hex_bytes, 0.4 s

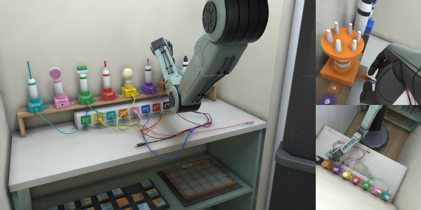R 70 419 1325, -21 96 18, 94 15 29, 7, tips 22 38 128, 24 76 130, 8 53 89, -14 48 80. Base. Camera 533, -1 35 94, 100 2 0

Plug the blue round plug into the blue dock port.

7448207C8800800800EFE800800800800800800800800800800800800800800800
